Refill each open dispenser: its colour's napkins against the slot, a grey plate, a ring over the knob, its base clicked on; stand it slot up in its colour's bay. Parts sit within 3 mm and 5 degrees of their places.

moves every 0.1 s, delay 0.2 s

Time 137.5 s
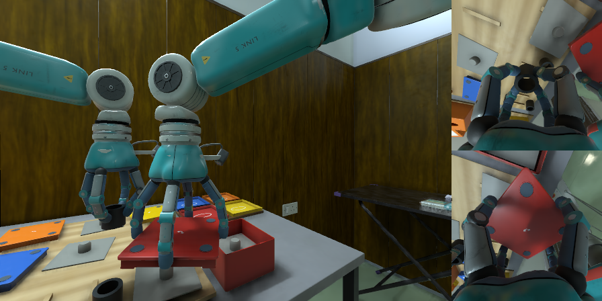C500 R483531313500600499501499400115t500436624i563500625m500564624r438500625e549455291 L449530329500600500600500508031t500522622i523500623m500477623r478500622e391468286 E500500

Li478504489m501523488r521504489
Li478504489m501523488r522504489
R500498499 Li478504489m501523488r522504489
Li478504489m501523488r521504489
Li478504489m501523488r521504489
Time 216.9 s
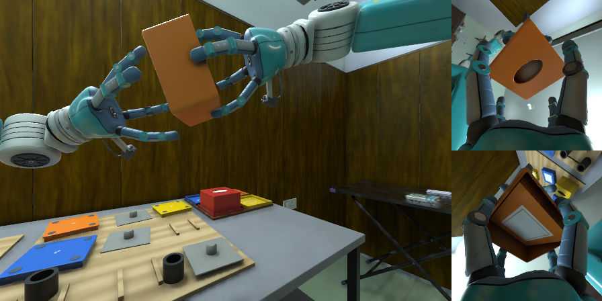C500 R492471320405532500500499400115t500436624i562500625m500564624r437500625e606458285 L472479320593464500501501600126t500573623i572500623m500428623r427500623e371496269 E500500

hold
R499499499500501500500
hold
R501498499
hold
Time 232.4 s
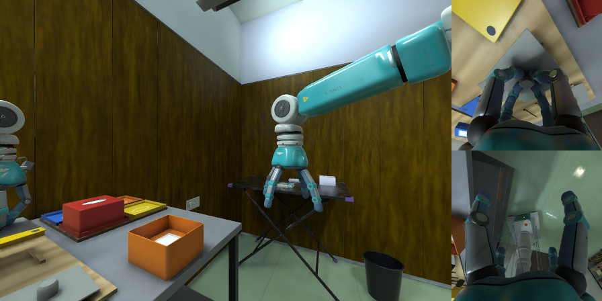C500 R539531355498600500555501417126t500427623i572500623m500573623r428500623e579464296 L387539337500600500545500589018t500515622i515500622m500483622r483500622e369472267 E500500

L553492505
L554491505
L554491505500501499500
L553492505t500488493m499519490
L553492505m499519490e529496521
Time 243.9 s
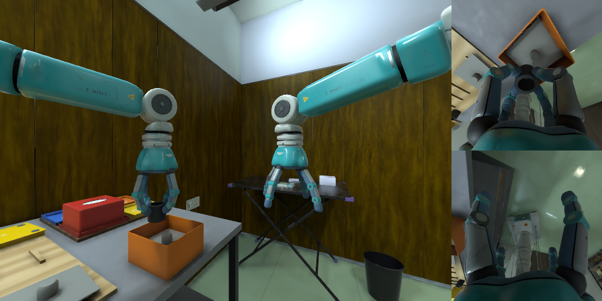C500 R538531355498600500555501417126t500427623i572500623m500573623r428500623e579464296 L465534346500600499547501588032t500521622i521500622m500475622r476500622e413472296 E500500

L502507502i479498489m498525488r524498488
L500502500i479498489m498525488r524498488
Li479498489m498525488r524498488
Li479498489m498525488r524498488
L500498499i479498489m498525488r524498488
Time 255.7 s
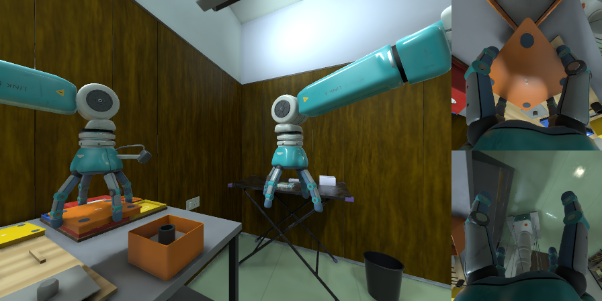C500 R539531355498600500555501417126t500427623i572500623m500573623r428500623e579464296 L441532340500600500588500453116t500564624i562500625m500435625r437500625e394471289 E500500

L526517509
L513515504
L504508500
L501503499
hold
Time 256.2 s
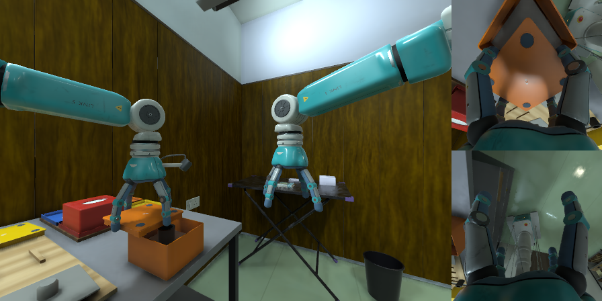C500 R538531355498600500555501417126t500427623i572500623m500573623r428500623e579464296 L456538346499600500588501452116t500564624i562500625m500435625r437500625e405475294 E500500

hold
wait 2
Lt500487502i484501502m500522503r519501503
Li484501502r519501503
L502498500499500501500i484501502r519501503
L505498500499500502500i484501502r519501503
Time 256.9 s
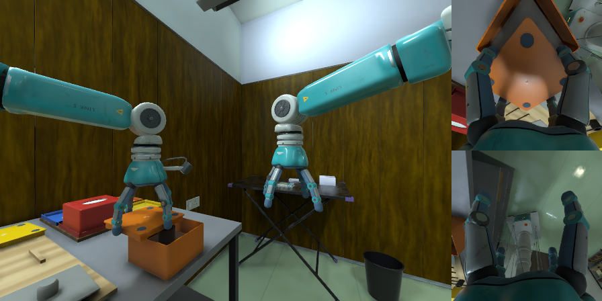C500 R539530355498600500555501417126t500427623i572500623m500573623r428500623e579464296 L456539346499600501587501452116t500564624i562500625m500435625r437500625e406476294 E500500

L511499502499500503500i484501502r519501502
L515500503499500505500i484501502r519501502
L517501504498500506500i484501502r519501502
L517501504498500505500i484501502r519501502
L512501502499500503500i484501502r519501502
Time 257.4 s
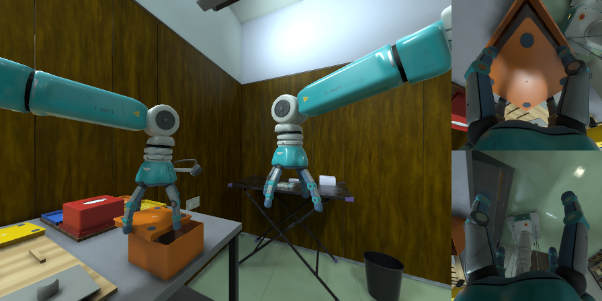C500 R539530355498600500555501417126t500427623i572500623m500573623r428500623e579464296 L461540347493600498587505451116t500564624i562500625m500435625r437500625e413476297 E500500

L507502501i484502502r519502502
L503502500i484502502m500523503r519502502
L502501500i484502502r519502502
L502499500i484502502r519502502
L503498500i484502502r519502502
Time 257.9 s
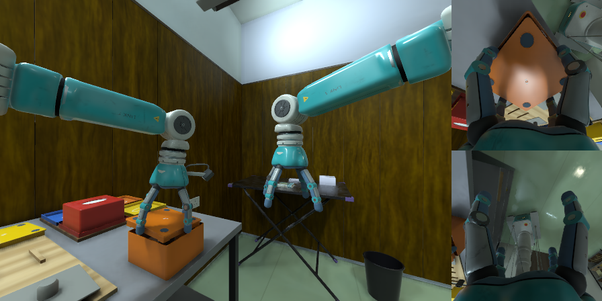C500 R538530355498600500555501417126t500427623i572500623m500573623r428500623e579464296 L466541348489599497587508451116t500564624i562500625m500435625r437500625e422478298 E500500

L504498500i484502502r518502502
L504498500i484502502r518502502
L503498500i484502502r519502502
L502498500i484502502r519502502
L502499499i484502502r519502502
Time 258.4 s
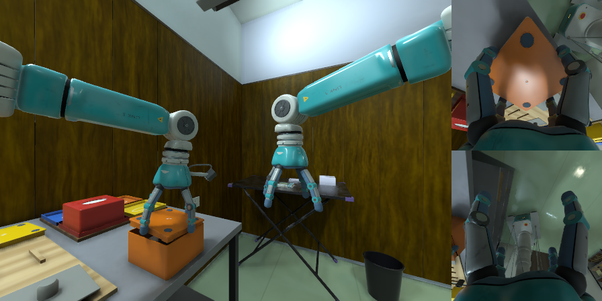C500 R539530355498600500555501417126t500427623i572500623m500573623r428500623e579464296 L468541349489599497587508451116t500564624i562500625m500435625r437500625e424478299 E500500

L503499499i484502502r519502502
L502500500i484502502r518502502
L502500500i484502502r518502502
L502501499i484502502r519502502
L502501499i484502502r519502502
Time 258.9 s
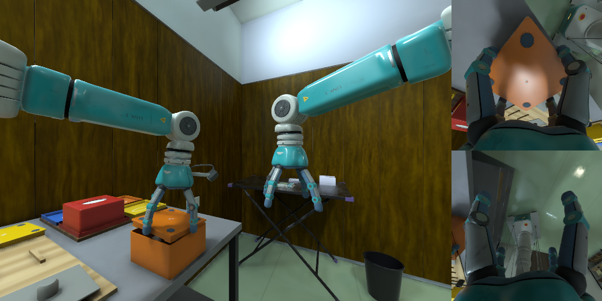C500 R539530355498600500555501417126t500427623i572500623m500573623r428500623e579464296 L469542349490599497587508451116t500564624i562500625m500435625r437500625e425478299 E500500

L501501499501500499500i484502502r519502502
L500501499501500497500i484502502r519502502
L500501499501500496500i484502502r519502502
L500501499501500496500i484502502r518502502
Li484502502r518502502
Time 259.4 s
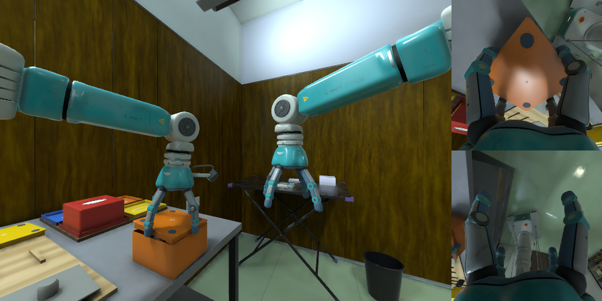C500 R539530355498600500555501417126t500427623i572500623m500573623r428500623e579464296 L469542349492600498587505451116t500564624i562500625m500435625r437500625e424479299 E500500

L500501499i484502502r518502503
Li484502502r518502503
Li484502502r518502503
Lt500490502i488502502m500517503r514502502
L500500499t500497501i496501501m500506502r505501501
L500499499500500500500t500501500i501500500m500499500r499500500
Lt500502500i502500500m500498500r498500500
L499498499t500503500i503500500m500498500r497500500
L499497499500500497500r498500501
L499495499501501495500m500499501r500500501
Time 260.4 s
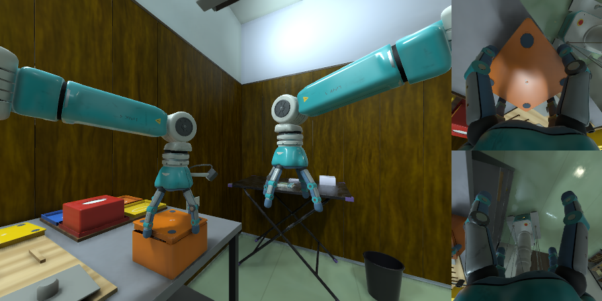C500 R538531355498600500555501417126t500427623i572500623m500573623r428500623e579464296 L469542349495600498587504451121t500567624i564500625m500433624r434500625e422479298 E500500

L499492499501501496500t500502500i502500500m500500499r499500500
L500489499501500498500t500502499i503500499m500499499r498500499
L501486499500496500500i503500499m500499499r497500498
L500485499500491500500i503500498m500498499
L500489499500479500500i502500499r498500499
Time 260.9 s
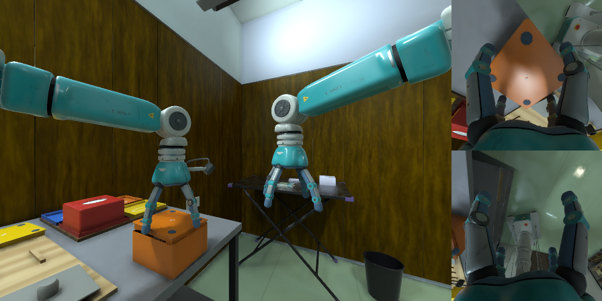C500 R538530355498600500555501417126t500427623i572500623m500573623r428500623e579464296 L469539349500600499587500451125t500570624i568500625m500432624r432500625e419478298 E500500

L499495499500468500500i502500499m500499499
L500498499500462500500m500499500
L500499499500462500500m500499500
L500499499500470500500
L500499499500480500500t500496500i496500500m500504500r503500500
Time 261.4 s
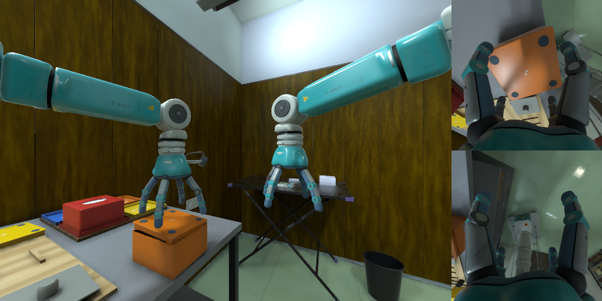C500 R539530355498600500555501417126t500427623i572500623m500573623r428500623e579464296 L469536349500600499600500501126t500571623i570500623m500430623r430500624e419475298 E500500

L500500499500490500500t500496501i495500501m500505501r504500501
L500503499500497500500t500492502i488500503m500512503r512500503
L500506499t500499500i498500500m500501500r501500500
L500508500t500495501i491500502m500509502r508500502
L500510499t500502499i504500498m500497498r497500498
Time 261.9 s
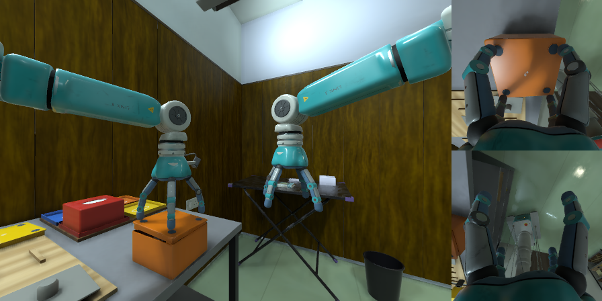C500 R539530355498600500555501417126t500427623i572500623m500573623r428500623e579464296 L469537349500600499596500527115t500565624i563500625m500436625r436500625e419475298 E500500

L500512499t500498500i496500500m500505500r504500500
L500513499t500503499i506500498m500498499r496500498
L499515499t500502499r495500498
L500516499i506500499
L499518499r496500498
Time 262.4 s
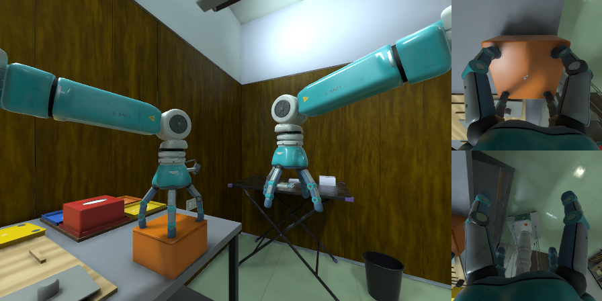C500 R539530355498600500555501417126t500427623i572500623m500573623r428500623e579464296 L469542350500600500596500527114t500565624i563500624m500437624r437500624e420478298 E500500

L498519499i503500499m500498500r497500499
L497520499
Lt500501500
Lt500502500r499500500
L496520498m500500502
Li499500501r500500501
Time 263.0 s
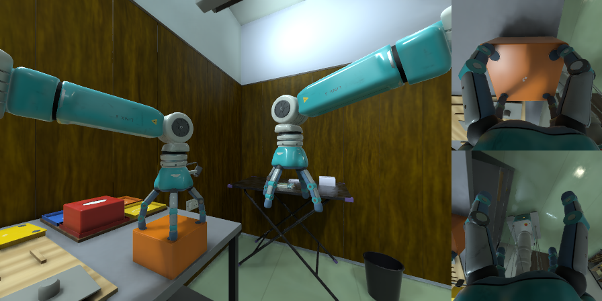C500 R538530356498600500555501417126t500427623i572500623m500573623r428500623e579465296 L470543350499600500596501527120t500566623i568500622m500433622r432500622e421479299 E500500

Lt500505500i502500501m500497502r497500501
L496516498t500508500i505500501m500493501r494500501
L496511498t500508499m500493500r494500500
L497504498t500506499m500495500r496500500
L496497498
L497493499t500502500
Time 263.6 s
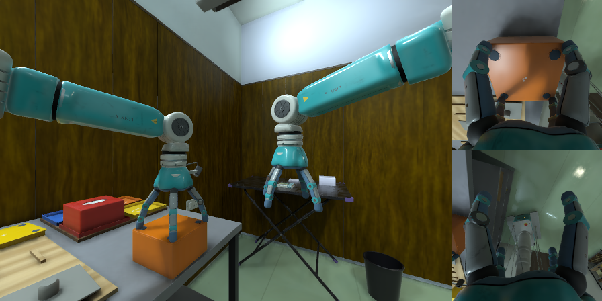C500 R538530355498600500555501417126t500427623i572500623m500573623r428500623e579465296 L470543350499600500596501527126t500573623i572500623m500429624r426500623e421479299 E500500

L499488499t500498501m500501500r502500501
L501480499t500496501m500503500r503500500
L500473499r503500500
L500477499
L500486499
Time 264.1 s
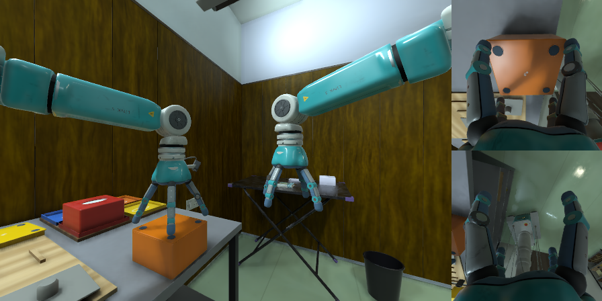C500 R539530355498600500555501417126t500427623i572500623m500573623r428500623e579464296 L469538349500600499596500526126t500575623i573500623m500426624r426500623e419476298 E500500

L500494499
hold
hold
B500500504
B499500514
